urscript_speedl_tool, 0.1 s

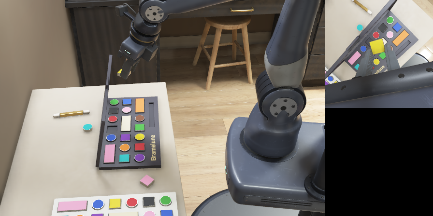R -95 586 861, -34 92 18, 46 0 89, 26. Base. Camera 781, -1 64 77, 100 1 0

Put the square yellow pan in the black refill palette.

speedl(in_tool([-0.082, -0.024, 0.130, 0.24, -0.03, -0.65]), a=5)
rq_move(206)
set_base([0.000, 0.000, 0.00])
